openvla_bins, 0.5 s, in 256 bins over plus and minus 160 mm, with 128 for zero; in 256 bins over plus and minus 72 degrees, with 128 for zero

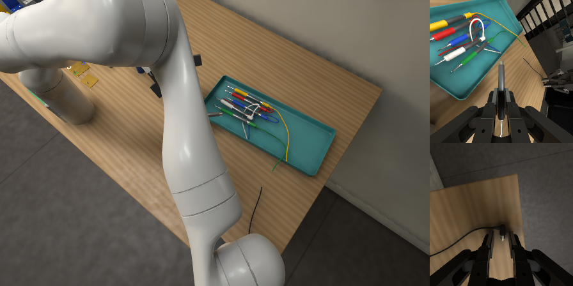R 35 277 562, 2 40 92, -75 61 -25, 26. L -53 -94 652, 59 70 40, 4 47 -88, 11. Camera 654, -2 -40 -92

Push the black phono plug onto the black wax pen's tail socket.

127 129 128 128 128 128 77 128 128 128 128 128 128 0
